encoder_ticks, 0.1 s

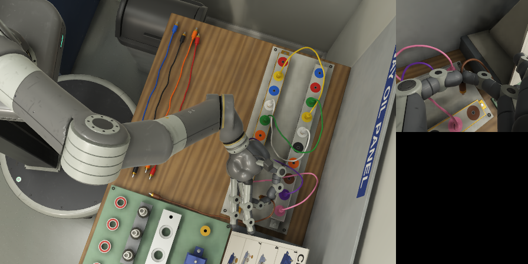R joints 41 64 43 107 69 -81 59, 716 -222 110, 55 -63 -55, -68 -72 14, 0, tips 0 -12 158, 30 94 177, 0 8 163, -30 107 171. Torso joints 872. Base. Camera 543 -364 1408, -2 23 -97, 99 10 0
2509,2777,2537,3268,2838,1130,2720,0,0,-12,158,30,94,177,0,8,163,-30,107,171,872,0,0,2048

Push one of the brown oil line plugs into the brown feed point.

2510,2777,2537,3269,2838,1130,2720,0,0,-7,156,30,94,176,0,-2,156,-30,108,171,872,0,0,2048
